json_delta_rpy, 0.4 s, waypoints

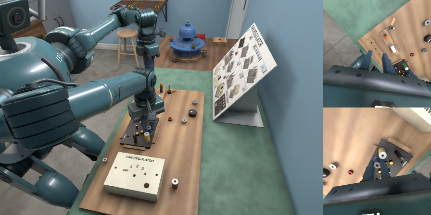R 409 25 49, 0 1 -100, -76 -64 -1, 17. L 353 280 142, 0 -1 -100, 68 -73 1, 30. Base. Camera 560 -424 548, -17 74 -65, 98 20 -3

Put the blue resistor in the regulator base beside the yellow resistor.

{"right": {"position": {"x": -0.1, "y": -0.1, "z": -1.1}, "grip": 0.29}, "left": {"position": {"x": -0.1, "y": 0.0, "z": 0.0}}, "base": {"forward": -0.2, "left": 0.0, "turn_left": 0.0}}
